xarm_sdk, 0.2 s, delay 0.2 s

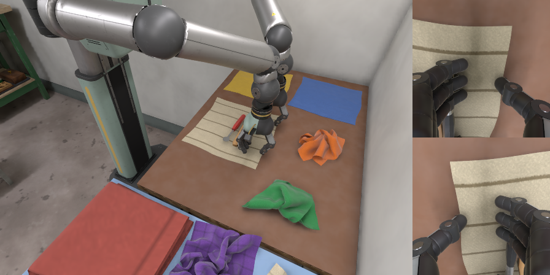R 604 -79 822, 0 -1 -100, -100 -1 0, 36, tips 0 -28 145, 23 26 147, 0 26 147, -23 26 147. L 607 81 823, 1 0 -100, 100 1 1, 34, tips 0 27 145, 23 -25 146, 0 -25 146, -23 -25 146. Base. Camera 726 -655 1429, -34 63 -70, 89 45 -2
right.set_servo_cartesian([604.0, -78.6, 821.7, 179.8, -0.4, -89.6])
right.set_gripper_position(245)
right.move_thumb(0.0, -27.9, 145.1)
right.move_index(23.0, 26.0, 146.9)
right.move_middle(0.0, 26.2, 147.2)
right.move_ring(-23.0, 26.3, 146.7)
left.set_servo_cartesian([606.8, 81.2, 822.7, 179.4, -0.3, 90.5])
left.set_gripper_position(231)
left.move_thumb(0.0, 26.6, 144.6)
left.move_index(23.0, -25.2, 146.4)
left.move_middle(0.0, -25.3, 146.4)
left.move_ring(-23.0, -25.4, 146.3)
base.move(0.0, 0.0, 0.0)

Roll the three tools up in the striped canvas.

right.set_servo_cartesian([604.3, -77.9, 816.7, 179.8, -0.4, -89.6])
right.set_gripper_position(248)
right.move_thumb(0.0, -28.1, 145.1)
right.move_index(23.0, 26.1, 146.9)
right.move_middle(0.0, 26.3, 147.1)
right.move_ring(-23.0, 27.1, 146.7)
left.set_servo_cartesian([606.9, 81.5, 817.3, 179.4, -0.3, 90.5])
left.set_gripper_position(232)
left.move_thumb(0.0, 26.8, 144.5)
left.move_index(23.0, -25.4, 146.3)
left.move_middle(0.0, -25.4, 146.4)
left.move_ring(-23.0, -25.5, 146.3)
base.move(-0.2, 0.0, 0.0)
